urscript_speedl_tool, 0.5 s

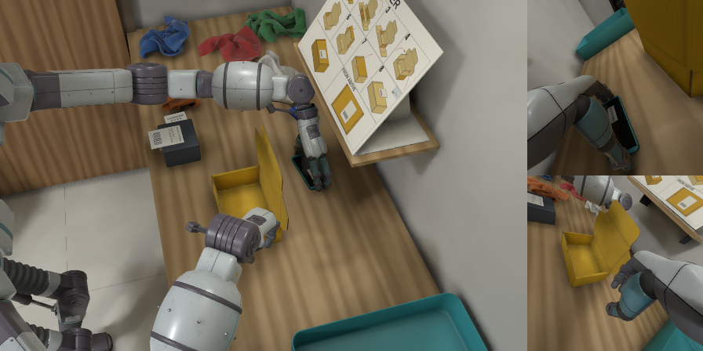R -21 1065 638, 1 100 0, 50 0 86, 34, tips 21 31 154, 30 85 154, 6 85 154. L 136 1224 1014, 1 100 -3, -41 3 91, 119, tips 21 20 149, 30 -134 151, 6 -135 152. Base. Camera 1239, 0 78 63, 100 0 0

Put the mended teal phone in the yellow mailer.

speedl(in_tool([0.000, 0.000, 0.000, 0.00, 0.00, 0.00]), a=5) # right
rq_move(182) # right
set_thumb([0.000, 0.000, 0.000]) # right
set_index([0.000, 0.000, 0.000]) # right
set_middle([0.000, 0.000, 0.000]) # right
speedl(in_tool([0.004, 0.097, 0.001, 0.00, -0.01, -0.14]), a=5) # left
rq_move(0) # left
set_thumb([0.000, 0.000, 0.000]) # left
set_index([0.000, 0.000, 0.000]) # left
set_middle([0.000, 0.000, 0.000]) # left
set_base([0.000, 0.000, 0.000])
